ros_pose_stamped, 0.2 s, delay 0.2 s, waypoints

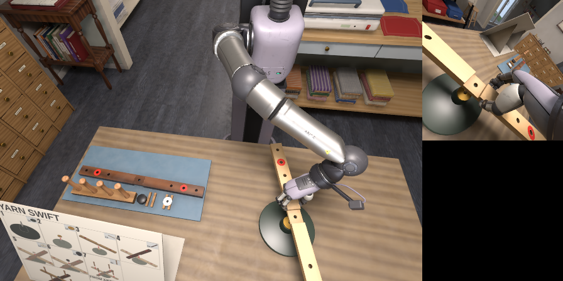R 568 31 121, 11 2 -99, 14 -99 0, 29, tips 14 18 104, 20 59 106, 6 60 105, -9 36 47. Base. Camera 786 -155 756, -56 -7 -83, -6 100 -5
pose: {position: {x: 0.5677, y: 0.0314, z: 0.1214}, orientation: {x: -0.996, y: -0.071, z: -0.057, w: 0.006}}
gripper: {position: 0.0293}
thumb: {thumb_x: 0.0136, thumb_y: 0.0176, thumb_z: 0.1044}
index: {index_x: 0.0202, index_y: 0.0594, index_z: 0.1056}
middle: {middle_x: 0.0062, middle_y: 0.0596, middle_z: 0.1046}
ring: {ring_x: -0.0086, ring_y: 0.0359, ring_z: 0.0467}
base: {forward: 0.0000, left: 0.0000, turn_left: 0.000}

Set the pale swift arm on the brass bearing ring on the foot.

pose: {position: {x: 0.5677, y: 0.0293, z: 0.1001}, orientation: {x: -0.995, y: -0.075, z: -0.060, w: 0.006}}
gripper: {position: 0.0145}
thumb: {thumb_x: 0.0195, thumb_y: 0.0595, thumb_z: 0.0831}
index: {index_x: 0.0168, index_y: 0.0346, index_z: 0.0964}
middle: {middle_x: 0.0046, middle_y: 0.0399, middle_z: 0.0967}
ring: {ring_x: -0.0085, ring_y: 0.0350, ring_z: 0.0475}
base: {forward: -0.0001, left: 0.0000, turn_left: 0.000}
